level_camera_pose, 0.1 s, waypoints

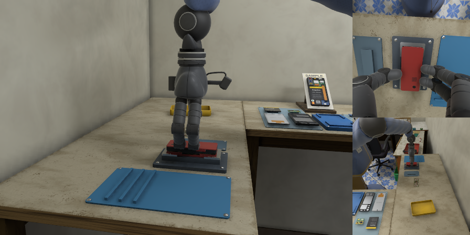R 34 210 636, 0 100 1, -20 1 -98, 39, tips 0 -32 159, 15 30 160, -15 30 160. Camera 251, 0 23 97, 100 -1 0
R508553409500600501480501402039t500500500i500500500m500500500

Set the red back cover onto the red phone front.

R508553409500600500480500402046t500497500i500504500m500504500
